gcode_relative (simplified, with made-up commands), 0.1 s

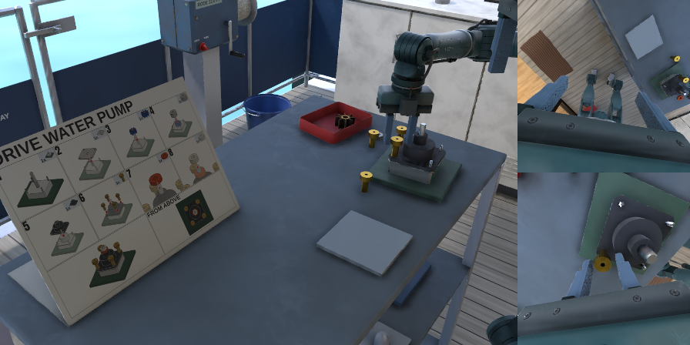R 451 -324 963, 0 1 -100, -100 10 0, 38. L 472 89 1268, 0 0 -100, 0 -100 0, 110. Base. Camera 860 672 1510, -8 -85 -53, -100 9 1

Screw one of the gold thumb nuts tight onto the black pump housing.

T1 G91 G1 X0.3 Y-0.3 Z0.0 A0.0 B0.0 C12.5 S37.6
